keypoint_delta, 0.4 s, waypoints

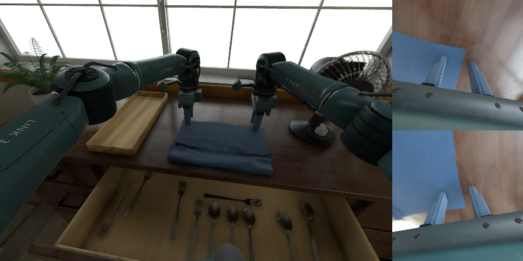R 209 365 490, 0 100 -1, 17 1 99, 42. L -27 364 529, 0 100 0, 15 0 99, 42. Base. Camera 541, 0 63 78, 100 0 0

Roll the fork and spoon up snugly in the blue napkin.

R499511496502501517497501484 L501511496497500482502500519
